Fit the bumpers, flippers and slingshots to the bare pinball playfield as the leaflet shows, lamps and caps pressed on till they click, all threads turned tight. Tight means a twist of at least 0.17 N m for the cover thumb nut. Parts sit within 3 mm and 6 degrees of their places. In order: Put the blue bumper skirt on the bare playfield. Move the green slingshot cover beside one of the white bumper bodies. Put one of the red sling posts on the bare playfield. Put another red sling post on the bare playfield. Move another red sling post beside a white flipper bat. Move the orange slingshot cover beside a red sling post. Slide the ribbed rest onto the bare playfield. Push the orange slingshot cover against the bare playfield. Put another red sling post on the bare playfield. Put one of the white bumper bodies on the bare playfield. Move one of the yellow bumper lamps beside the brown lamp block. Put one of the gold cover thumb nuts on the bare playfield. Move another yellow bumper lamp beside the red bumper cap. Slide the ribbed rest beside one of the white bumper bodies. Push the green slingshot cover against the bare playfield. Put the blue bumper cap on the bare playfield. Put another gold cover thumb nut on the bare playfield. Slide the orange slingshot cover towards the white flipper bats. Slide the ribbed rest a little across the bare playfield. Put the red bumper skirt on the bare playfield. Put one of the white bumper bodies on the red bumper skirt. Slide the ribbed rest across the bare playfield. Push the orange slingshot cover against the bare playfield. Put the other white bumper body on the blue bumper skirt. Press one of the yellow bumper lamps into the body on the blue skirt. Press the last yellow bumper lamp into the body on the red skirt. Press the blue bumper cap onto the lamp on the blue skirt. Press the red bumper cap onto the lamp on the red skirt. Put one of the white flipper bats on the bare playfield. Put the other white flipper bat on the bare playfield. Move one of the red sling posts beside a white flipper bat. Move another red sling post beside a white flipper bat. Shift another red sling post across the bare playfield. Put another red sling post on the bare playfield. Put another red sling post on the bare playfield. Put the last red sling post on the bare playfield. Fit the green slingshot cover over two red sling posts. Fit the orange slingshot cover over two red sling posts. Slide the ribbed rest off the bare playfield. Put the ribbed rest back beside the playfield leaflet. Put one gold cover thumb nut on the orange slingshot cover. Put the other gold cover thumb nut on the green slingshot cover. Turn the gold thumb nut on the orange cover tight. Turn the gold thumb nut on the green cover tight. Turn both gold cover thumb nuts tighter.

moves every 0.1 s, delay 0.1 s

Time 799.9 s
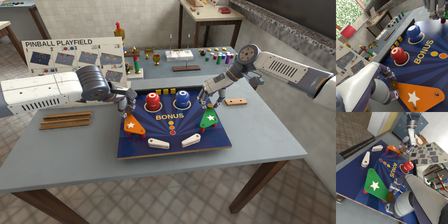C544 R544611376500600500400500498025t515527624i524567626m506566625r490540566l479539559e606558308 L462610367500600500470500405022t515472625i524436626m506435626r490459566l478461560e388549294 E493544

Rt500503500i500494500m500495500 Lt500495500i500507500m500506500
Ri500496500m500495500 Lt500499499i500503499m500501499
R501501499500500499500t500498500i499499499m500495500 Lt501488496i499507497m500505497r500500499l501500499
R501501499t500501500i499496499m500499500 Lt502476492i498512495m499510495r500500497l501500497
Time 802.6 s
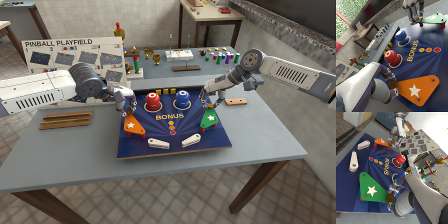C544 R544611375499600500403499525016t510530623i525562625m506561625r490543556l478542551e612557303 L462611367500600500445500416016t518469624i523438626m505439625r490457556l478458550e387550293 E493544

R500500498500505499500t510528490m499486494 L501500499500505500500t499471488
R500500499499510499500e504493497 L501500499500510500500
R500500499499513499500t511528489 L501500499500513500500e500501500
R500500499500512500500 L501500498500512500500
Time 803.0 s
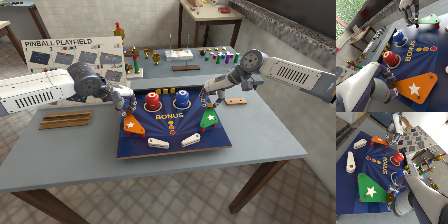C544 R544611375500600500406500535015t511530624i525561625m506561625r490543556l478542551e613555303 L462610367500600500437500422016t519469624i523438626m505440625r490457556l478458550e387551293 E493544

R500500498500509500500 L501500498500509500500t497472488
Rt512528489
hold
Lt495472488m501511495
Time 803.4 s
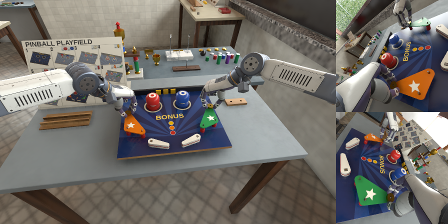C544 R544611375500600500409500542015t511530624i525560625m506561625r490543556l478542551e614554301 L462611367500600500431500427015t520469624i522438626m506440625r490457556l478458550e387551292 E493544

hold
Lt494472488
R500500499500504500500t513528489i496486495 L501500498499504500500
R500500499500509500500 L501500498499509500500t493472488i499517493m500510495
R500500499500512500500 L502500498500513500500
R500500499500513500500 L502500497500513500500
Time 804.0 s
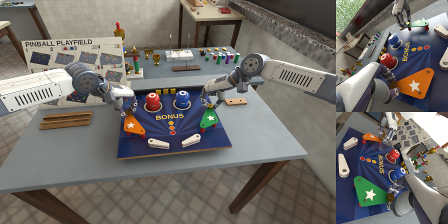C544 R544611375500600500412500548016t512530624i524560625m506561625r490543556l478542551e615554301 L462611367500600500427500432015t520469624i524439626m506439625r490457556l478458550e387553293 E493544

R500500499500510500500 L502500498500510500500t492472488i497516494m500511495
L501500498
Li497511496m500514494
hold
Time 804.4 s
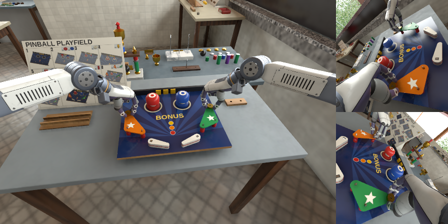C544 R544611375500600500418500557016t512530624i524560625m506561625r490543556l478542551e616553300 L463611366500600500420500440014t517469624i524442625m506437625r490457556l478458550e387554293 E493544

Rt514529488
R500500500500502499500 L499500500500502501500
R500500500500507499500 L499500501500507500500t493473489
R500500500500511500500 L499500501499511500500
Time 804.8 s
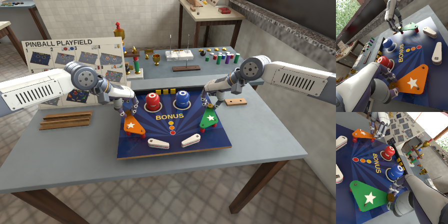C544 R544611375500600500419500559016t513530624i524561625m506561625r490543556l478542551e616553300 L462611366500600500418500443015t518469624i524441625m506437625r490457556l478458550e387555293 E493544

R500500500500513500500 L498500502500513500500
R500501501500512500500 L498500502500512500500
L498500502500508500500t491472488
hold
